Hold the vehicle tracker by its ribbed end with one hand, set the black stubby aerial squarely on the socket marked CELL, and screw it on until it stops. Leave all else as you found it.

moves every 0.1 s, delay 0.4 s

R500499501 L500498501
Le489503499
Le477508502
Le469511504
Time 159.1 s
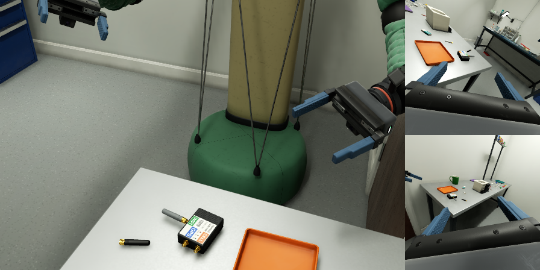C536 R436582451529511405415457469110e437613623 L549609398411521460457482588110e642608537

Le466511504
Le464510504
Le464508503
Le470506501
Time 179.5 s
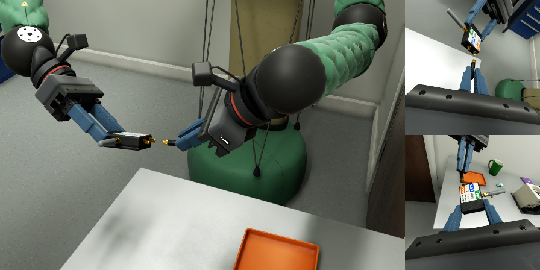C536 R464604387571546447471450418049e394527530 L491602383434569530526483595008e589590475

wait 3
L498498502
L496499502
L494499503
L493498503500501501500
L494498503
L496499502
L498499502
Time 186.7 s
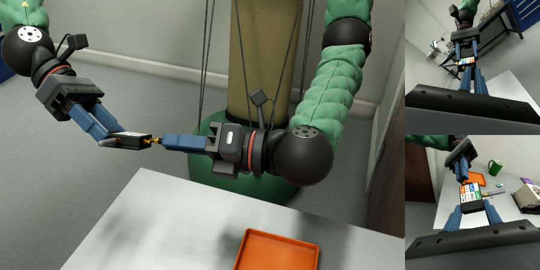C536 R464604387571546447471450418049e394527530 L485604385405509528523584550009e587603487

L501497501447506516500
L501497501447505516500
L501498501448505516500e495492493
L501498501447506516500
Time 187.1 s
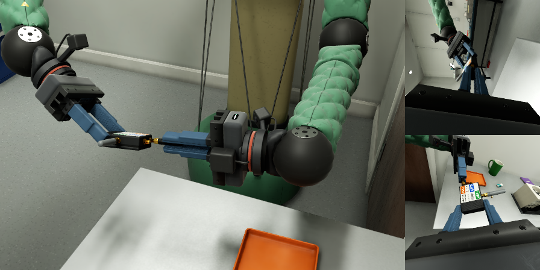C536 R464604387571546447471450418049e394527530 L485604385405510529500595468009e585603487

L501498501447506516500
L501498501446505516500
L501498501447505516500
L501498501447506516500
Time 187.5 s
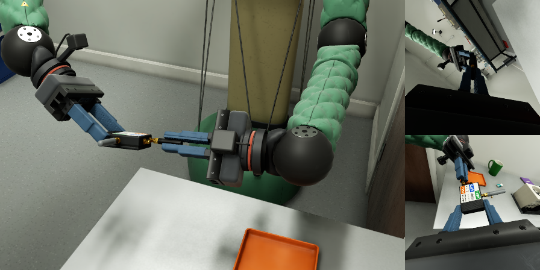C536 R464604387571546447471450418049e394527530 L485604385405510528481553417009e585603488

L501498501447506516500
L501497501447506516500
L501498502446506516500
L501498502447506516500
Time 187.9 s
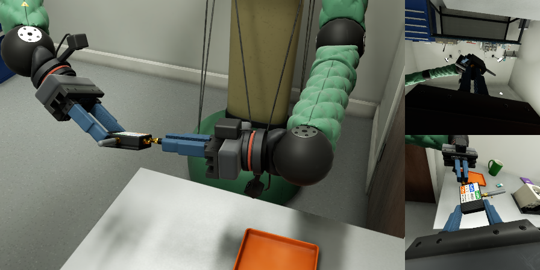C536 R464604387571546447471450418049e394527530 L485604385405510528470475408009e584603488

L501498502458505513510
L501498501478503507508
hold
hold
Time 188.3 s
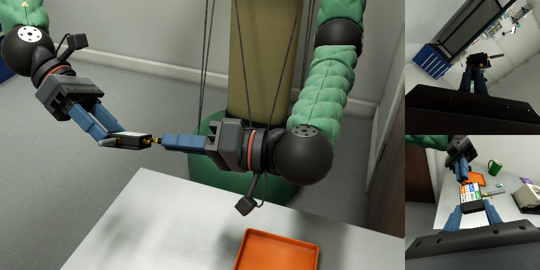C536 R464604387571546447471450418049e394527530 L485603385405510528478414455009e583604488

L501498501512499497500
L501498501532497491500e499491491
L501498501547495486500
L501498501552495484500
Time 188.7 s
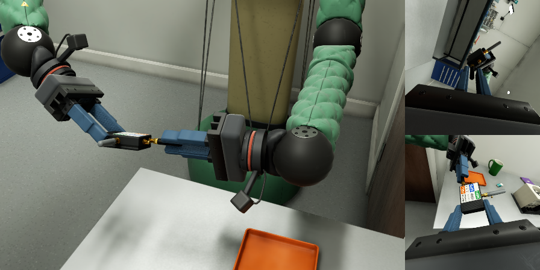C536 R464604387571546447471450418049e394527530 L485603385405510529485403482017e582604488

L501498501552495484500
L501498501553495484500
L501498501554494484500
L501498501554494484500
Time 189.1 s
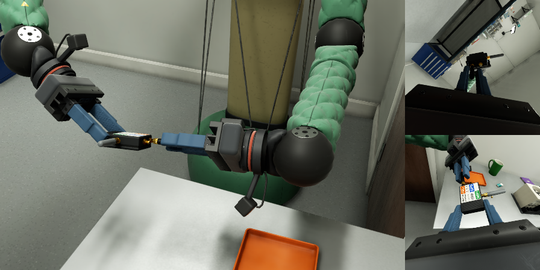C536 R464604387571546447471450418049e394527530 L485603385405509529474425439017e584603488

L501498501554494484500
L501498501554495485500e498490491
L500499501553495485500
L501499501552495485500
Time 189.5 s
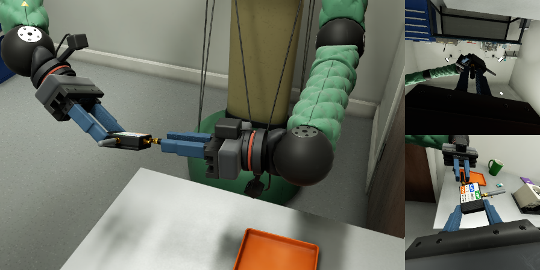C536 R464604387571546447471450418049e394527530 L485603385405510528471495404017e584603488

L500498502553495484500
L500498501554495484500
L500497501554494484500
L501498501553494484500
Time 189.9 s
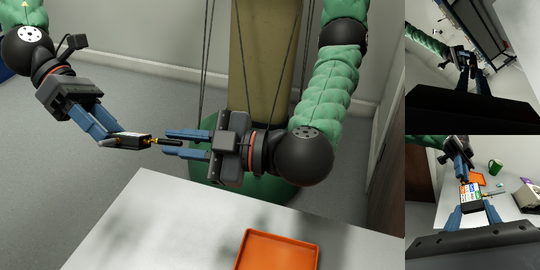C536 R464604387571546447471450418049e394527530 L485604385405509529485568428017e585603487

L501498501552495485500
L501498501553495485500e498490491
L501499501553495484500
L501498501552495484500
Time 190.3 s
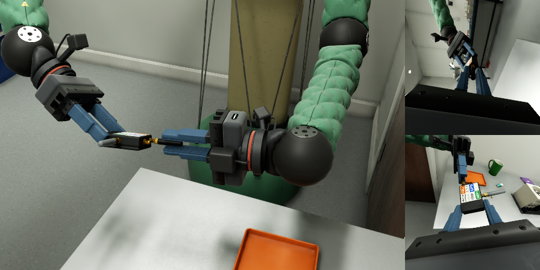C536 R464604387571546447471450418049e394527530 L485603385405510528509600497017e586603487

L501498501553494485500
L501498501554494484500
L501498501554494484500
L500497501554494484500
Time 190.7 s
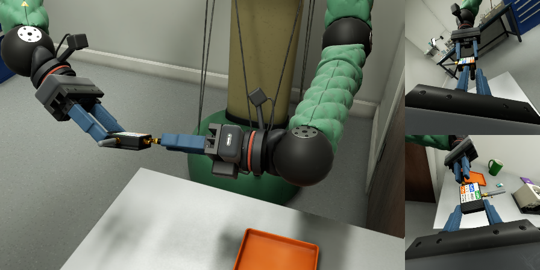C536 R464604387571546447471450418049e394527530 L485604385405510529529563572017e588602486

L500499501553495485500e498491491
L501498501553495485500
L501498501549495486500
L501498501529497491500
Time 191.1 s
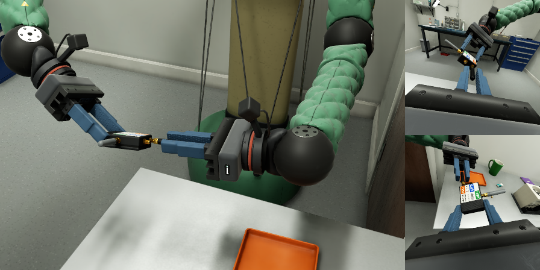C536 R464604387571546447471450418049e394527530 L485603385405510528528497596017e588602486

L501498501511499496500
L501498501
hold
L500498501499500501483
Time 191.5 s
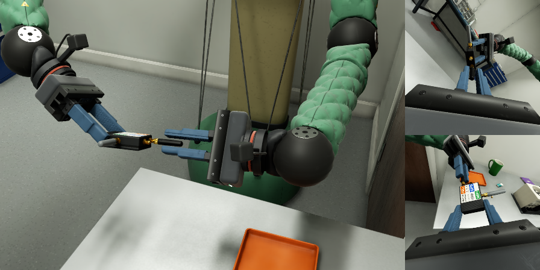C536 R464604387571546447471450418049e394527530 L485604385405509529514429569017e590602485

hold
L501498501500500500500
hold
L501498502495500501500
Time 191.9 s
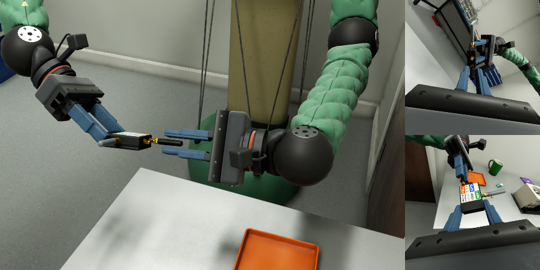C536 R464604387571546447471450418049e394527530 L485604385405510529513428568017e591602485

L501498502477502507500
L501498501458505513500
L500499501448506515500
L500498501446506516500
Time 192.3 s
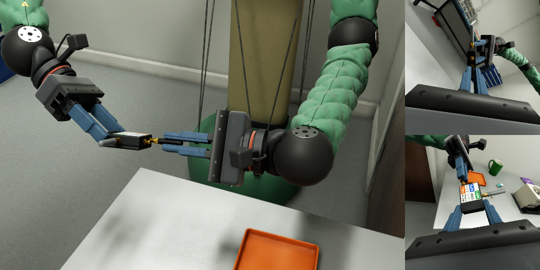C536 R464604387571546447471450418049e394527530 L485603385405510528513430570008e591602485

L501498501447506516500
L501498501447506516500
L501498501447505516500
L501498501446506517500e492491494
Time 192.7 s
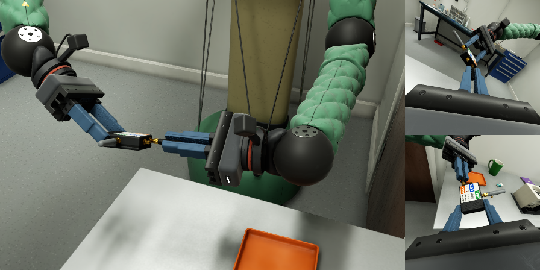C536 R464604387571546447471450418049e394527530 L485604385405510528526482595008e589602486

L501498501446506516500
L501498501446506516500
L501498501446506516500
L501498501447506516500
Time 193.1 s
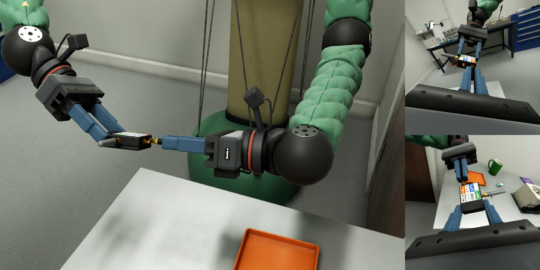C536 R464604387571546447471450418049e394527530 L485603385405510528528565571008e587603487

L501498501447506516500
L501498501447506516500
L501498501447506516500
L501498501446506516500
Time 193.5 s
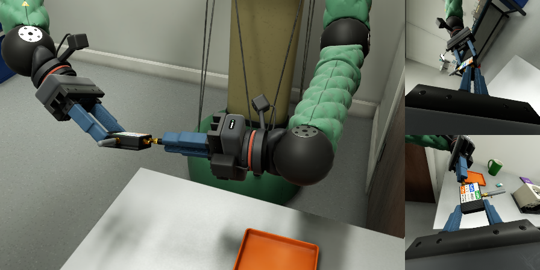C536 R464604387571546446470450418049e394527530 L485603385405510528514598511008e587603487

L500498501446506516500e494491493
L501498501447506516500
L501498501447506516500
L501498501447505516500
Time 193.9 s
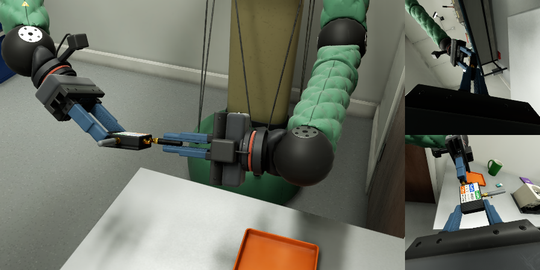C536 R464604387571546446470450418049e394527530 L485604385405510528490579439008e585603488

L501497502447505516500
L501497501446506516500
L501498501446506515500
L501498501446506516500
